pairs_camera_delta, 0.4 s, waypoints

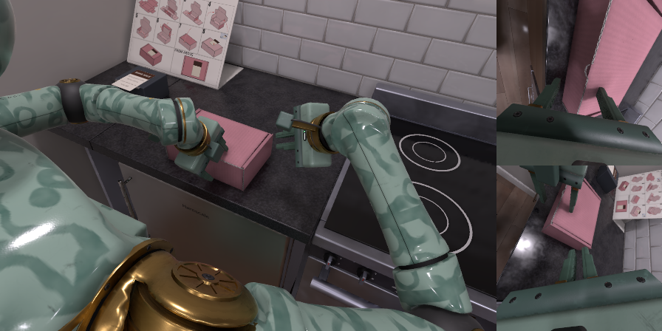R 72 -51 638, -45 2 89, -4 -100 0, 12. L -77 -9 715, 23 32 92, 43 -88 20, 69. Base. Camera 548, 3 -73 -68

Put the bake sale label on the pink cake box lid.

R: position x=-26 y=-32 z=+31 rotation rx=-7.4 ry=+4.4 rz=-2.0 grip=-3 | L: position x=-46 y=-69 z=-21 rotation rx=-0.9 ry=-0.3 rz=+0.3 grip=-30 | base forward=+0 left=-1 turn_left=+0.0
